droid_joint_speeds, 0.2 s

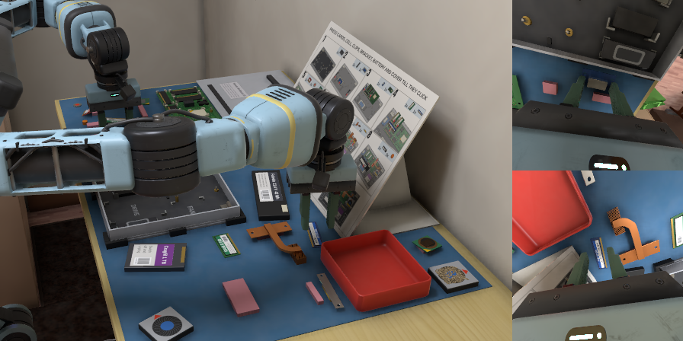R joints 129 28 -106 55 -77 83 -52, 669 -274 43, 0 1 -100, -98 21 1, 34. L joints 120 55 -94 130 -94 87 -15, 400 221 17, 0 0 -100, -100 -1 0, 45. Torso joints 342. Base. Camera 223 -1200 734, 29 82 -50, 94 -33 1

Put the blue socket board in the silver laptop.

[0.00, 0.00, 0.00, 0.00, 0.00, 0.00, 0.00, 0.69, 0.00, 0.00, 0.00, 0.00, 0.00, 0.00, -0.04, 0.94, 0.000, 0.000, 0.000, 0.00]
